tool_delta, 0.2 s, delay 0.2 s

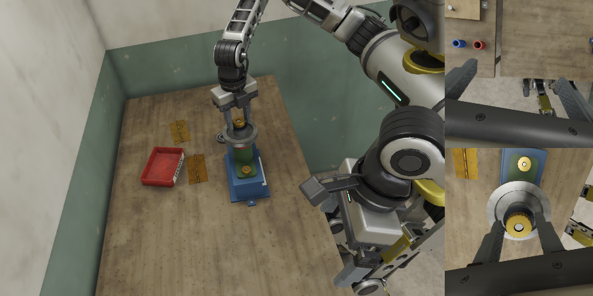R -42 632 716, 0 100 0, 88 0 47, 44. L 103 480 258, -27 96 1, 4 0 100, 110. Base. Camera 1648, -10 71 70, 99 14 0

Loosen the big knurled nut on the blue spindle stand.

R500501499500500531460 L500500500 B500500500
